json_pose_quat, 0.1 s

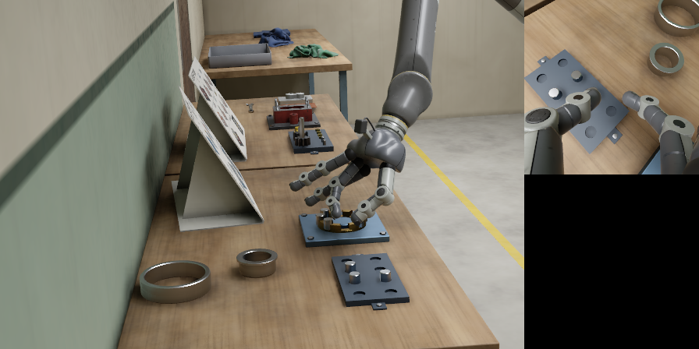R 546 409 114, 42 57 -71, 81 -58 2, 27, tips 0 -26 176, 30 125 157, 0 24 178, -30 124 157. Base. Camera 433 1893 612, 18 -95 -27, -98 -17 -6
{"arm": {"position": [0.546, 0.409, 0.114], "rotation": [0.167, -0.820, -0.425, -0.345], "gripper": 0.027, "thumb": [0.000, -0.026, 0.176], "index": [0.030, 0.125, 0.157], "middle": [0.000, 0.024, 0.178], "ring": [-0.030, 0.124, 0.157]}, "base": [0.000, 0.000, 0.000]}

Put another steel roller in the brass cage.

{"arm": {"position": [0.536, 0.459, 0.104], "rotation": [0.171, -0.818, -0.409, -0.366], "index": [0.030, 0.124, 0.157]}}
